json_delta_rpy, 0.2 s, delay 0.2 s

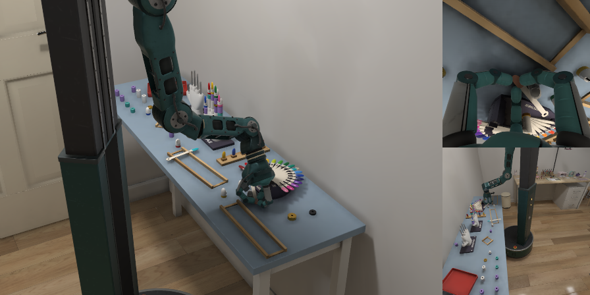R 343 122 782, -1 5 -100, -63 77 4, 15, tips 0 -16 136, 13 8 136, -14 8 136. Base. Camera 444 -1397 1870, -12 85 -50, 99 13 -1

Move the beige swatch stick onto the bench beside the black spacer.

{"arm": {"position": {"x": -0.6, "y": 0.2, "z": 7.3}, "grip": 0.09}}
